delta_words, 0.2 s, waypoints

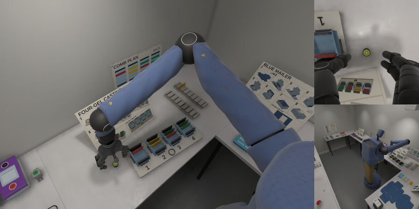R -177 925 393, 0 100 -1, -89 0 -46, 86, tips 0 -55 177, 15 53 178, -15 54 178. Base. Camera 1001, 4 77 64, 100 -5 0

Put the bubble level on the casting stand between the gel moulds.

R right 1 down 10 away 1 close 20t500512500i500488500m500488500 B500500500
